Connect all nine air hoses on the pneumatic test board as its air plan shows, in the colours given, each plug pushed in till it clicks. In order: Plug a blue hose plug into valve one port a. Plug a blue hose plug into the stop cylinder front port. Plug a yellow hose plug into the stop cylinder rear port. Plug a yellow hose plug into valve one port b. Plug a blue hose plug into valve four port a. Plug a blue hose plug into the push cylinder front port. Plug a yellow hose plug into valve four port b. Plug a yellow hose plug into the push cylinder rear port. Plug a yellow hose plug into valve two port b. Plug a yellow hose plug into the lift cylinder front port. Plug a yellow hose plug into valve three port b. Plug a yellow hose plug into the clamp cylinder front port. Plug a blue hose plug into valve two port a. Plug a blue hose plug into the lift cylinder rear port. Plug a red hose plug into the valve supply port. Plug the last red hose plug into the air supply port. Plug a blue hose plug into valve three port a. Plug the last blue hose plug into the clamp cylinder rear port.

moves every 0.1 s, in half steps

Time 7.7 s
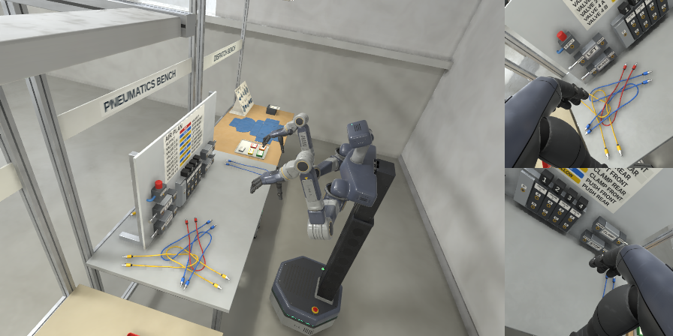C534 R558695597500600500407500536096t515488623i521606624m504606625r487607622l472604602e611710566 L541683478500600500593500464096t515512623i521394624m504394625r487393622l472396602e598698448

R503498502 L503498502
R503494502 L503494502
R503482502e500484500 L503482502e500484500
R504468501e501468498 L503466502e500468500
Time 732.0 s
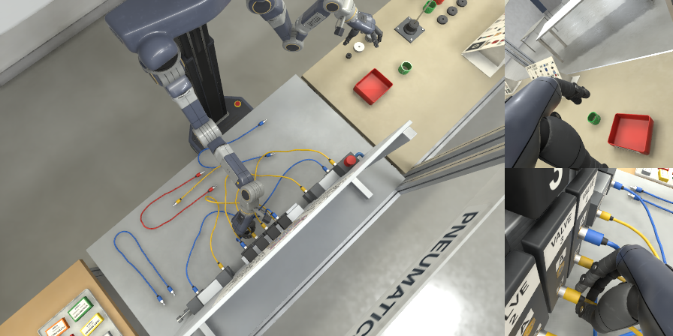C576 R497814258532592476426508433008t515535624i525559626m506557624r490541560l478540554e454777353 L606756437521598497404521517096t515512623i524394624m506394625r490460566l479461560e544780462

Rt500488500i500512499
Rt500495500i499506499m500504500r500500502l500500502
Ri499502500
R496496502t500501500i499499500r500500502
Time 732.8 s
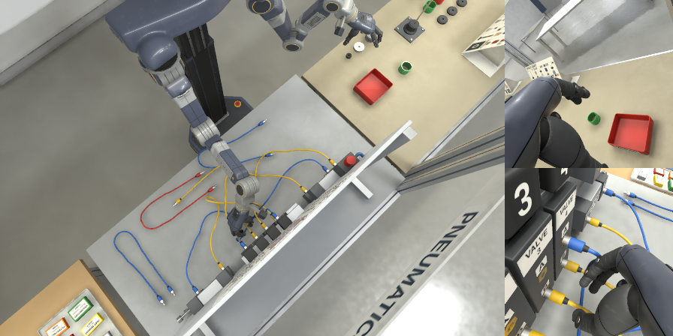C576 R491806262532592476428507431028t515525624i524568625m506568625r490541566l478539559e451780355 L606755437521598497404521517096t515512623i524394624m506394625r490460566l479461560e544780462

R442444530498476508500
R438452528496470510500
R438458526494468510500
R438460526494468510500
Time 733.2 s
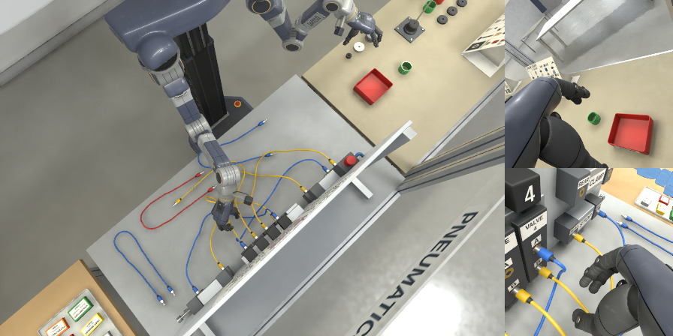C576 R479795269530593480443501418028t515525624i524568625m506568625r490540566l479539560e443785361 L606755437521598497404521517096t515512623i524394624m506394625r490460566l479461560e544780462

R438458524494468510500
R436458524494470510500
R434458526492470508500
R432456528492468508500
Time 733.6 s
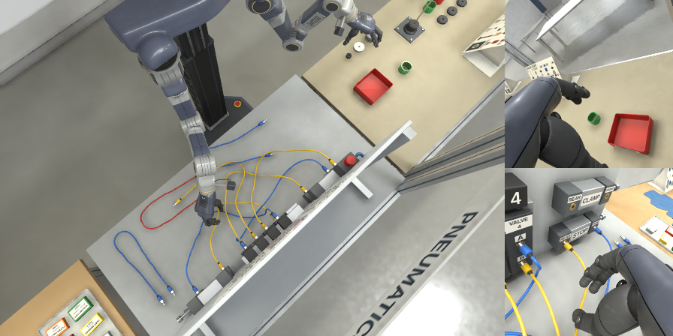C576 R465786274528594482464493407028t515525624i524568625m506568625r490540566l479539560e437788367 L606755437521598497404521517096t515512623i524394624m506394625r490460566l479461560e544780462

R432454528492468508500
R432456528492470508500
R432456528492470506500
R432454526490470506500
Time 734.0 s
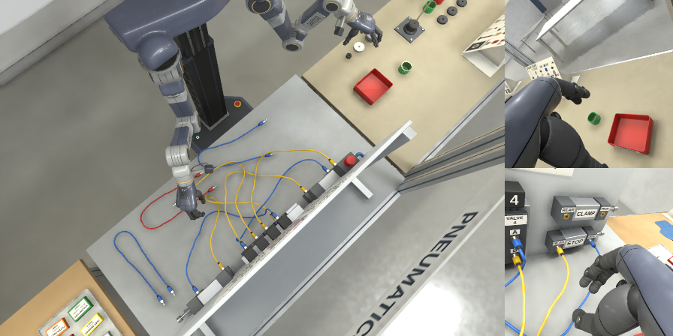C576 R450776280527595482487485402028t515525624i524568625m506568625r490540566l479539560e433788368 L606755437521598497404521517096t515512623i524394624m506394625r490460566l479461560e544780462

R430454526490470506500
R436458526492472504500
R460474516494482502500
R486490506
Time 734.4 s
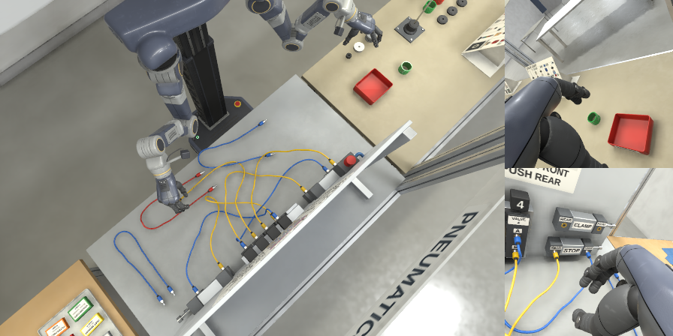C576 R438768285528594481507479403028t515525624i524568625m506568625r490540566l479539560e430787364 L606755437521598497404521517096t515512623i524394624m506394625r490460566l479461560e544780462

R498500502
hold
hold
hold
R498500502
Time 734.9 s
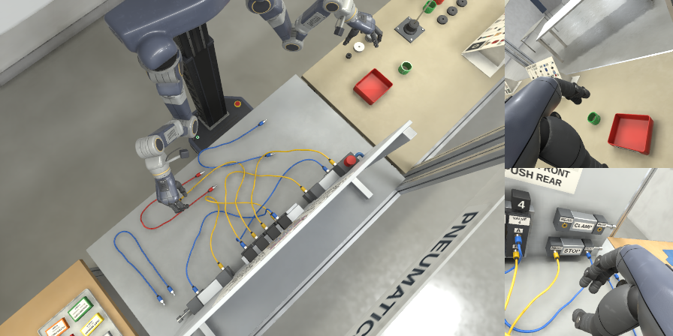C576 R438768285528594481507479403028t515525624i524568625m506568625r490540566l479539560e430787364 L606755437521598497404521517096t515512623i524394624m506394625r490460566l479461560e544780462

R498502502
hold
hold
hold
R498498502 B499498500
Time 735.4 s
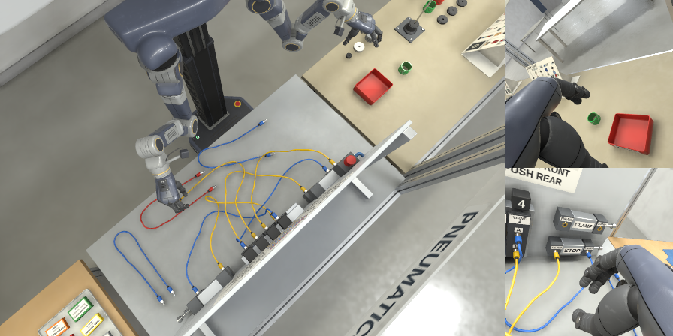C576 R438769285528594481507479403028t515525624i524568625m506568625r490540566l479539560e430787365 L606755437521598497404521517096t515512623i524394624m506394625r490460566l479461560e544780462

B496493500
B491486500
B486479500
B481472500
